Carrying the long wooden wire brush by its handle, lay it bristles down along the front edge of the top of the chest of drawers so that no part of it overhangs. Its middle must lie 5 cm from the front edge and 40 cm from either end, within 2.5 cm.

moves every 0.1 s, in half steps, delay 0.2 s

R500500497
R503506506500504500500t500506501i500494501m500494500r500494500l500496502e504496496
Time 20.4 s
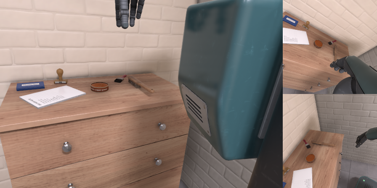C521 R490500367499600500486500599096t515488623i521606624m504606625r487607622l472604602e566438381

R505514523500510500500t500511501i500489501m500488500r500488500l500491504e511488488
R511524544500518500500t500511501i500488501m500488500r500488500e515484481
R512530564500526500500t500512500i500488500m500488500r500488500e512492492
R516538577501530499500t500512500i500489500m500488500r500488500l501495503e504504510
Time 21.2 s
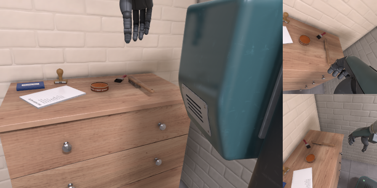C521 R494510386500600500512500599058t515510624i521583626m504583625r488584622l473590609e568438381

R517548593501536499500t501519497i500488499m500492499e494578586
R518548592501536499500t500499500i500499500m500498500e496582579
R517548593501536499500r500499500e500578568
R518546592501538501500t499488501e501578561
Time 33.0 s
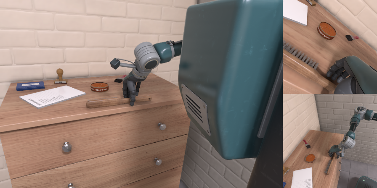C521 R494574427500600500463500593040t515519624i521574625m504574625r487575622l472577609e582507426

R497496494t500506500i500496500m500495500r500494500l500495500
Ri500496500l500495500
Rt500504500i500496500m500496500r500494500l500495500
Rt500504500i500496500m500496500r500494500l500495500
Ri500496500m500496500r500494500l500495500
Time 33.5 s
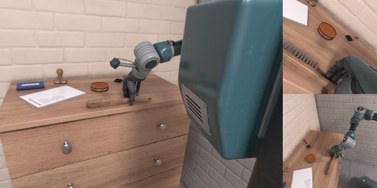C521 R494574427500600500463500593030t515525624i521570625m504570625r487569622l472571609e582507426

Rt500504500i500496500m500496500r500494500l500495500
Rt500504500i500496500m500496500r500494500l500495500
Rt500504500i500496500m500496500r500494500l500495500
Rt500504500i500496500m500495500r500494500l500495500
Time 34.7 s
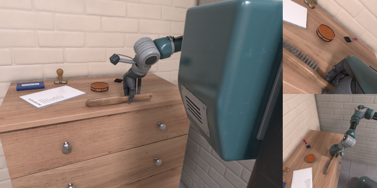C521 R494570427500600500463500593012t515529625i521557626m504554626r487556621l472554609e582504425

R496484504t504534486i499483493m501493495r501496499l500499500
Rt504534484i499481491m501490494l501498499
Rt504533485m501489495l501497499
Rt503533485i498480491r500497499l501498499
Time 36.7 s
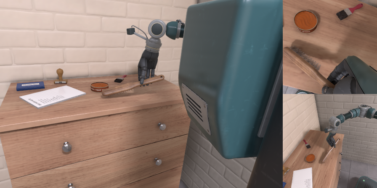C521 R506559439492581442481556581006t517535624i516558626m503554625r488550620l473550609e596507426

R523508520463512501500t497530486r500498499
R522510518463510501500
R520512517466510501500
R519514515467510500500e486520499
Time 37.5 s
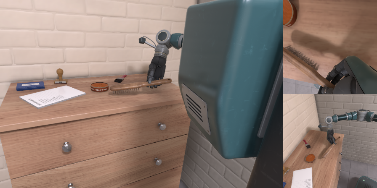C521 R515562446479545413491587547007t517534624i519558626m503554625r487550621l473550609e595517426

R512520508482506501500
R510522505487504501500t495531486i500477490
R506526503
R504524502
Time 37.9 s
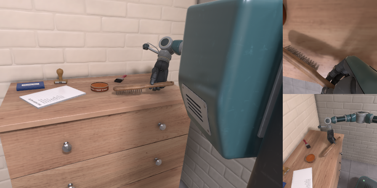C521 R518565448475532409492593535007t517534624i519558626m503554625r487551621l473550609e593521425

R501520499t495532485i497481491m502491495r501496498
R500512497
hold
R497502497t496534484i497483492m500493496
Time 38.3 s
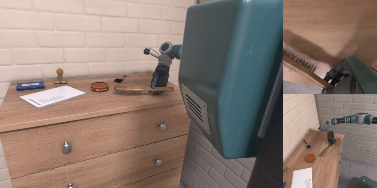C521 R519570449475531408492594534007t516532625i523555625m504553625r487552621l473551609e592524425

hold
hold
R500498497493502498500i494486493m501494497l501499500
R500494497486506494500
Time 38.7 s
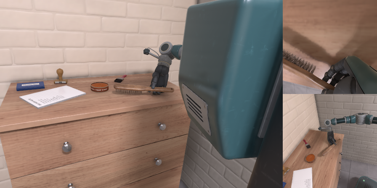C521 R519570449475532409492593535007t515530625i526553625m504552624r487552621l473551609e592524425

R500492497478508490500
R499490496475510490500t498534485i497483492
R500490497476510492500
R500492497482508495500
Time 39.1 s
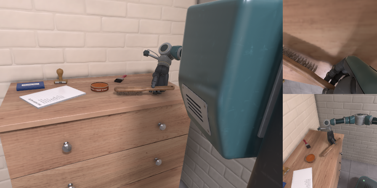C521 R519568449471521407499597522008t514532624i523556625m504554625r487552621l473550609e587525425

R499496496489504497500
hold
Rt499535485i493484493l501498499
hold
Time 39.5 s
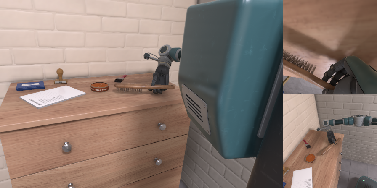C521 R519567449468513406502599514008t514530625i527553625m504553625r487552621l473551610e584525424

R500498497
R500498497500500494500t499519494i494490496m500497499r501497499l500499500
R499498496501500483500t500501500i500501500m500501500r500500501l499500500
R497498494501500477500t500500499i500502500r500501500l500501500
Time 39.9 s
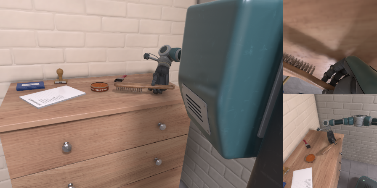C521 R519567449468514406502599514008t514530625i528552625m504553624r487552621l474551609e584525424

R496498496500500479500t500499500i502502500m500502500r500502500l500502500
R499500496501498483500t499499499i501502499m500503500r500503499l500503500
R499498496503498492500t500499500i501503500m500504500r500504500l500503500
R500500494513498499500t500496499i498510500m500510500r500512500l500514500
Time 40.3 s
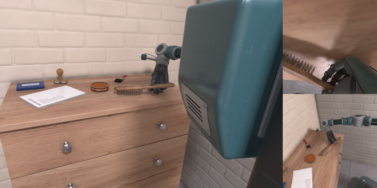C521 R519567449470517406516598513012t514527625i528555625m504555625r488554621l473553610e579523424

R502502496521498505500t501492500i497514501m500515501l500522499e543488509
R502504496529496506500i496515501m500514501r500515500l500520498
R502504496535494506500t501496500i495510501m500512501l501514498
R500508497538494503500m500510500r500507500l500504500
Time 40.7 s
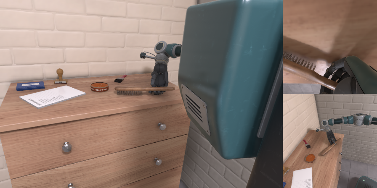C521 R519568449472527408516596523028t515522624i526566625m504565625r488565621l473571610e582522425

R501506499538496500500i497501500m500510500l499499501
R500504497538496498500m500509500
R500502497538496495500t500501500
R499500496536494492500m499509501
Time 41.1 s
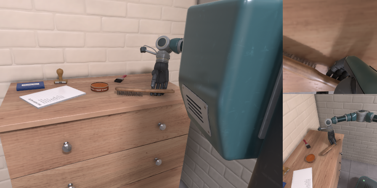C521 R519569449476552418513585551037t515520624i521573626m504570624r488574621l473577609e595517426

R499500496534494490500m499509501
R499500496534494490500
R500498494536494492500m500505501e511468501
R499496493536494492500m500502501
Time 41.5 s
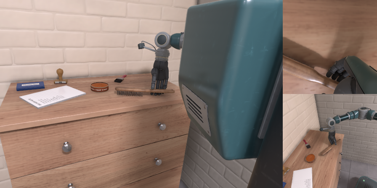C521 R520570449483572433516569570039t515521624i521573626m503577625r488574621l473576609e599512426

R499494493536494492500m500497501
R499496493536494492500m500494500
R499496493536492492500
R499498493536492495500
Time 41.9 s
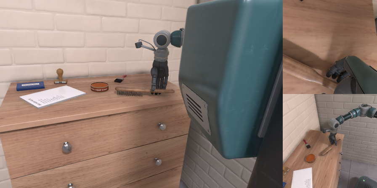C521 R520570449489586449516552584040t515521624i521573626m503578626r488574621l473576609e600507426

R499498493536492495500
R499498493537494496500m500499500
R499498493537492496500e496480498
R499498493534492496500
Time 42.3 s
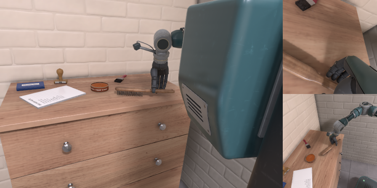C521 R521570449496597475512525596038t515521624i521573626m504574626r488574621l473576609e601502426

R500498492531494496500
R499498493527496497500
R499500496520496498500
hold
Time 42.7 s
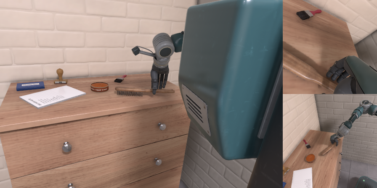C521 R521569449499600495508505600038t515521624i521573626m504573626r488574621l473576609e600499425

R500500497504498499500
hold
hold
hold
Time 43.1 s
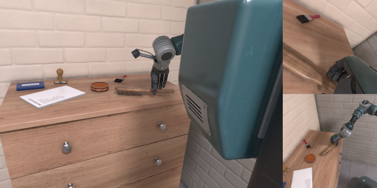C521 R521569449500600502506498600038t515521624i521573626m504573626r488574621l473576609e599499425

R501500499t500505500i500493500m500494500r500495500l500495500
R504500502t500511500i500488500m500488500r500489500l500489500
Rt500512500i500487500m500487500r500489500l500488500
Rt500511500i500493500m500494500r500489500l500489500
Rt500501500i500495499m500497499r500495500l500494500
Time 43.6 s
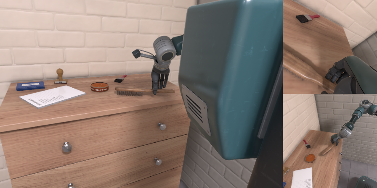C521 R522569449500600502506498600023t515527624i521565626m504565626r487567621l472569609e600499425

Rt501510496i500493497m501496498l500494500
Rt502523491i499487495m501493497r500497499
Rt503532486i499484494m501492497r500496499
Ri499484494
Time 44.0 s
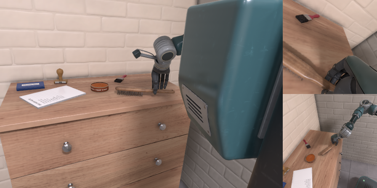C521 R522569449500600502506498600016t516530624i521560625m504561625r487561622l472560609e600499425

Ri499482493m500491496l500498500
R500490497r501495498
R500480497
R499466499
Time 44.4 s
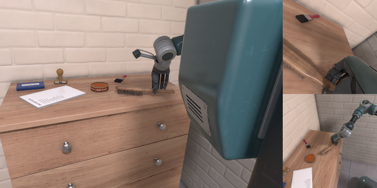C521 R522569449500600502506498600014t516532624i521561626m504561625r487560622l473557609e600499425

R497460497e502474496
R497462497t501529487i499480492m501492497r500498499
R497470497
R499482499
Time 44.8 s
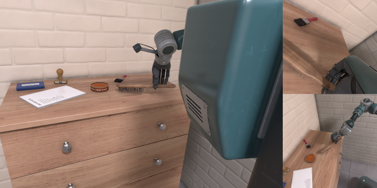C521 R522563449500600502506498600014t517532624i521561626m504560625r488559621l473556609e601496425

hold
Rt499529488
R497498497
hold
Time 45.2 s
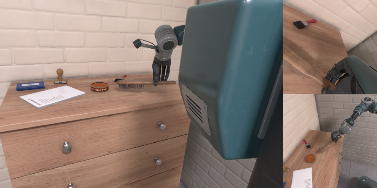C521 R522560449500600502506498600014t517532624i521561626m504560625r487559621l473556609e601493424

Rl501499499
hold
R497498497
hold
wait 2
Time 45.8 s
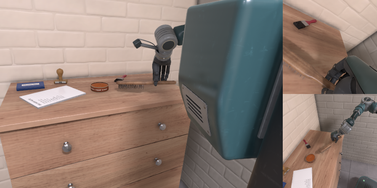C521 R522560449500600502506498600014t517532624i521561626m504560625r487560621l473556609e601493424

R484496488500496503500
R467494479500488503500
R449494468500480503500t498529488r501498500l499500500
R441494462500472506500
R438494462498468507500e477502502
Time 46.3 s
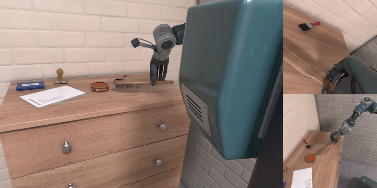C521 R518559447499600501501499600014t517532624i521561626m504560625r487560621l473556609e600493424

R441496462498468507500e479498500
R444498465498468507500t499528488i499482493r500497499l501499500
R448502466500470506500
R452502471500472506500
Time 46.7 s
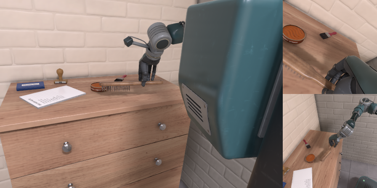C521 R505559440495600500480499598014t516532624i521561626m504560625r488560621l472556609e594493425

R455506471500476506500
R459510473500478506500t499529487i500481492
R462516475500480506500
R470526482498484504500
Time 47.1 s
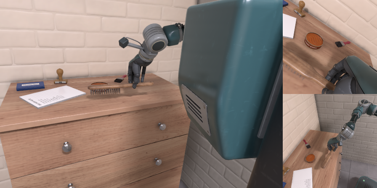C521 R496560434492600498462499593014t516532624i520561626m504560625r488560621l473556609e590495425

R479532486498488504500
R489532491e493516501
R496526496
R497518497
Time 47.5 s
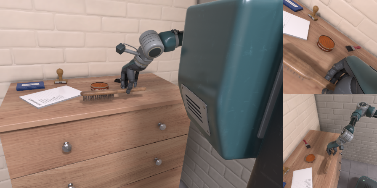C521 R490565431490599497452498588014t516531624i522560626m504560625r488560621l473556609e587500426

R500514497500500500500
hold
R499502499
hold
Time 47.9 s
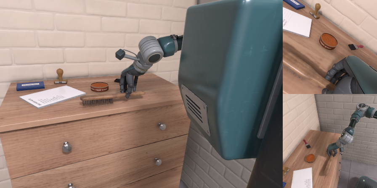C521 R490569431490599497452498588014t516531624i522560626m504560625r488560621l473556609e587502426

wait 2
R500500497t499516495i499491497m500496499r500498499
R500502497t500499500i500499500m500499500r500499500l500500501
Ri500501500m500501500r500501500l500501500
R499502499t500499500i500502500m500502500r500502500l500502500
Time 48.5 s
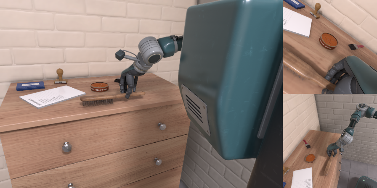C521 R490570431490599497452498588015t516531624i522561626m504561625r488560621l473556609e586502426

R499500499t500500499i500503500m500503500r500503500l500503500
R499498499t500499500i500503500m500503500r500504500l500503500
R500486497t500493500i500508500m500508500r500509500l500509500
R500476497t499488500i499513500m500513500r500512500l499519500
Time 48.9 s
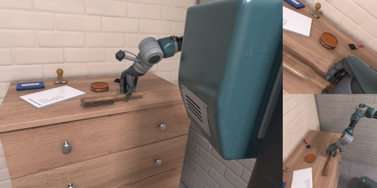C521 R490570431490599497452498588020t516528624i522563626m504563625r488563621l473559609e586502426

R500460494t499484500i499517500m500517500r500513500l500523500
R500448492t499487500i499515500m500515500r500514500l499519500
R502432485r500511500l500510499e506456495
R503426476l500504499
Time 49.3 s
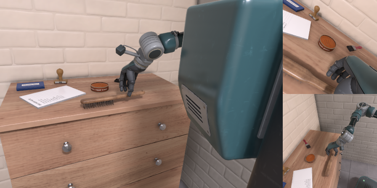C521 R490563430490599497452498588053t515513624i521581626m504581625r488578621l473583610e588499425

R503424465
R506432456l500501500
R507446454
R507460454
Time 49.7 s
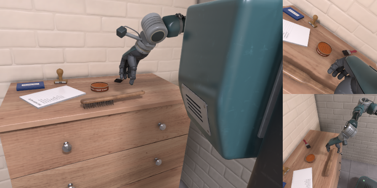C521 R491550425489599497453498588060t515509624i521585626m504584625r488585621l473587609e588491424

R503476459
R503484468e495482494
R501492480
hold
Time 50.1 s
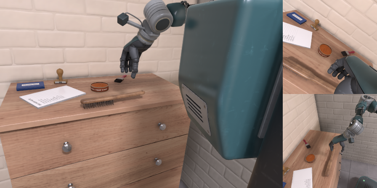C521 R492542417490599497453498588060t515509624i521585626m504584625r488585621l473587609e588485423

hold
hold
hold
R499500499501500499500
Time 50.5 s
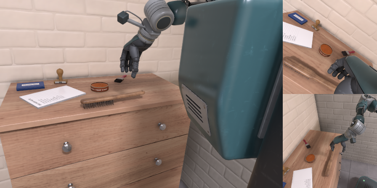C521 R492542416490599497453498588060t515509624i521585626m504584625r488585621l473587609e588484423

hold
hold
hold
hold
hold
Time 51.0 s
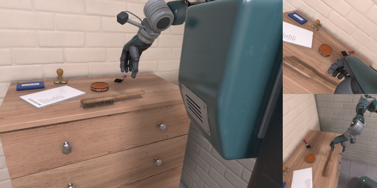C521 R492542416490599497453498588060t515509624i521585626m504584625r488585621l473587609e587484422

hold
hold
hold
hold
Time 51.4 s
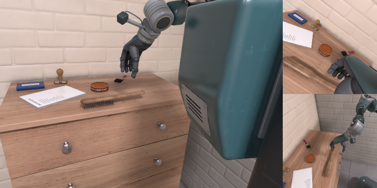C521 R492542416490599497453498588060t515509624i521585626m504584625r488585621l473587609e587484422

hold
hold
hold
hold
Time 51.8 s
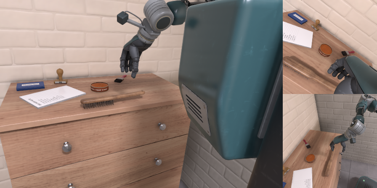C521 R492542416490599497453498588060t515509624i521585626m504584625r488585621l473587609e587484422

done
